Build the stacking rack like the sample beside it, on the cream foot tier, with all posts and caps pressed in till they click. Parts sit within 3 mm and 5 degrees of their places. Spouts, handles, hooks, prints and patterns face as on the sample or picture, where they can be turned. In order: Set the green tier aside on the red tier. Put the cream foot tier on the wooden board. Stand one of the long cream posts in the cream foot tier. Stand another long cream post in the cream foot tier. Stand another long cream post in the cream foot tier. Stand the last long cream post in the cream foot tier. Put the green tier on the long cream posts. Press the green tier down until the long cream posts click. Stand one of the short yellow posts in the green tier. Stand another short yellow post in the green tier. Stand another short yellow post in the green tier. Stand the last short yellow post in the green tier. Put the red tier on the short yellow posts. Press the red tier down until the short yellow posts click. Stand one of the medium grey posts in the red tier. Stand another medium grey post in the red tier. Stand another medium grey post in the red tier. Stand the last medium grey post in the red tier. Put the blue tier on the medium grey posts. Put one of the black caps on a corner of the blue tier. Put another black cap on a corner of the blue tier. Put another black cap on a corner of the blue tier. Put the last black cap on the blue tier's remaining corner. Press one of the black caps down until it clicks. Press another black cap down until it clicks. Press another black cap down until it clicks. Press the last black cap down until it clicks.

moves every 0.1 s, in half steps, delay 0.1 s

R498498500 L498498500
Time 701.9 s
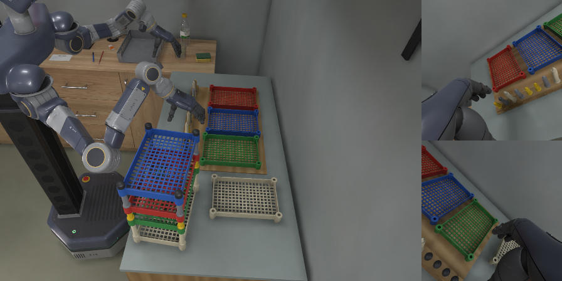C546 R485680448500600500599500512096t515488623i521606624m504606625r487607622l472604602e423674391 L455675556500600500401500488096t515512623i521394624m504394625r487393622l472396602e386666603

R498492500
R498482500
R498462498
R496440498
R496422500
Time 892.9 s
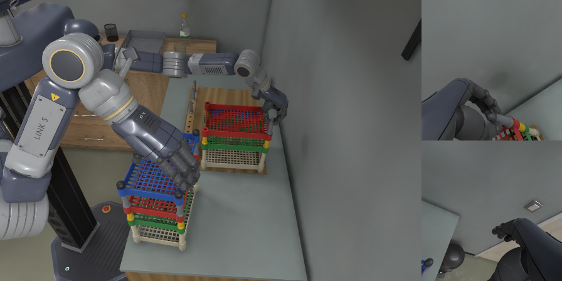C546 R483609331500600500595500470096t515488623i521606624m504606625r487607622l472604602e418618311 L562669435501600500400501505008t515467624i523444625m506446625r490457556l478458551e473643479

Lt500495499i500503500m500503499
Lt500499500i500501500m500501500
Lt500501500i500499500m500498500
Lt500502500i500497500m500497500
Lt500504500i500496500m500496500
Lt500508500i500490500m500488500r500501502l500501501
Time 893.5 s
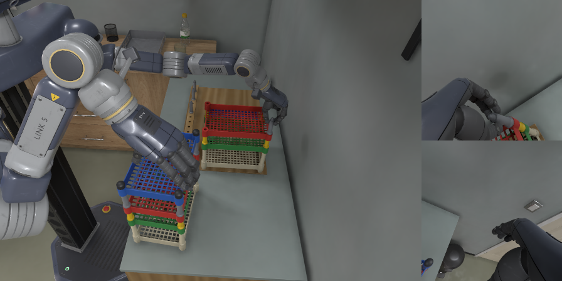C546 R483609331500600500595500470096t515488623i521606624m504606625r487607622l472604602e418618311 L562669435501600500400501505011t515469625i524442626m506444625r490457556l478458551e473643479

Li500489500m500487500r500500504l501502505
Lr500501504l500501503
Lt500501500r500503504l501501505
Lr500503504l501501504
Lr500501504
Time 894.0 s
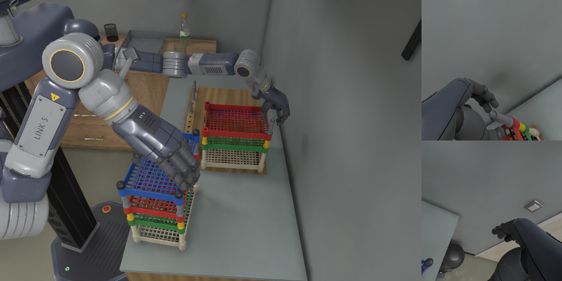C546 R483609331500600500595500470096t515488623i521606624m504606625r487607622l472604602e418618311 L562669435501600500400501505032t515477625i524430626m506430625r490458561l478460555e473643479

Lr500499503l500500502
Lr500500502l500500501
Lr500500502l500500501
L498496500
L498492500
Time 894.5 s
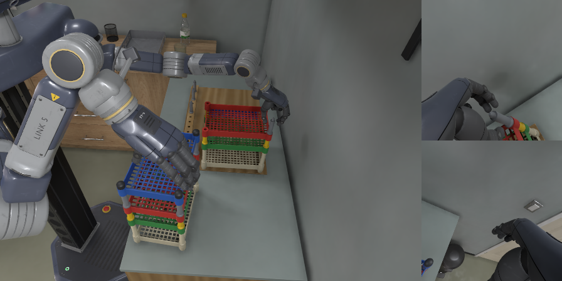C546 R483609331500600500595500470096t515488623i521606624m504606625r487607622l472604602e418618311 L562669435501600500400501505032t515477625i524430626m506430625r490460566l479461559e473643479

L496482500e504482498
L496472500
L494460503
L492444505
L478448522
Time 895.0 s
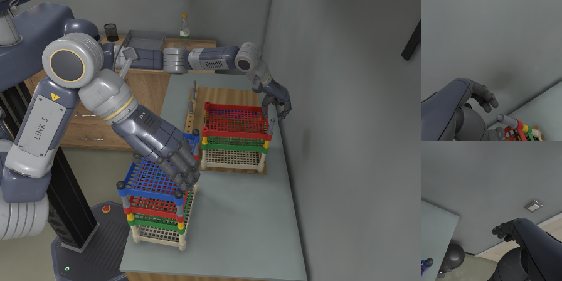C546 R483609331500600500595500470096t515488623i521606624m504606625r487607622l472604602e418618311 L562661435501600500400501505032t515477625i524430626m506430625r490460566l478461560e474639479

L457472549
L441500570500506500500
L434518581500514502500e465546588
L430530586500518502500e455552587
L430536584500516502500e446556580
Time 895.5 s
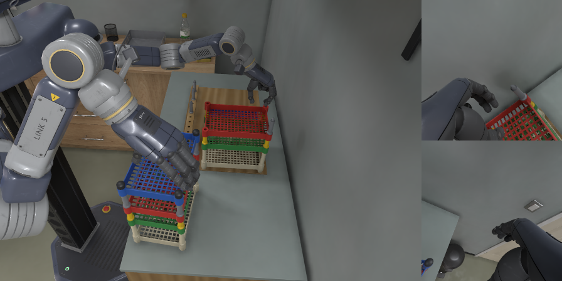C546 R483609331500600500595500470096t515488623i521606624m504606625r487607622l472604602e418618311 L548659451501600500401501512032t515477625i524430626m506430625r490460566l479461560e469643495

L430538580500514502500e441556570
L430540580500512502500e436554563
L430540580500510502500
L432540579500510502500
L432538579500512500500
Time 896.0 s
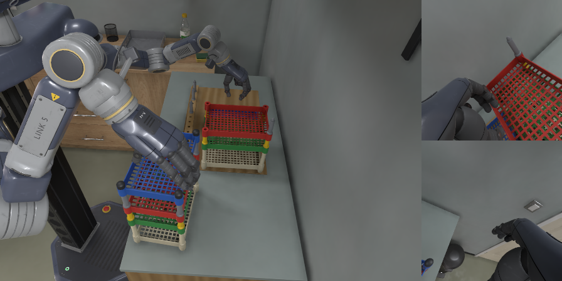C546 R483609331500600500595500470096t515488623i521606624m504606625r487607622l472604602e418618311 L529670473500600500403500523032t515477625i524430626m506430625r490460566l479461560e451659514

L432538579500512500500
L432538579500512502500e421540528
L432538579500512502500e420534522
L432538579500510502500e421534512
L432538577500510502500e426534504
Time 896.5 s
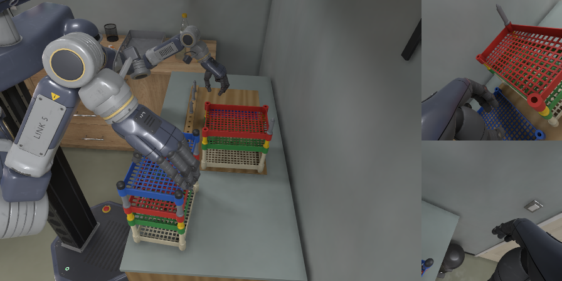C546 R483609331500600500595500470096t515488623i521606624m504606625r487607622l472604602e418618311 L511680495500600500406500534032t515477625i524430626m506430625r490460566l479461560e428672522

L434540577500514500500e430530499
L436542577500516500500
L437550575502516502500
L439560571502512502500e458540468
L448570558500506500500e478554444
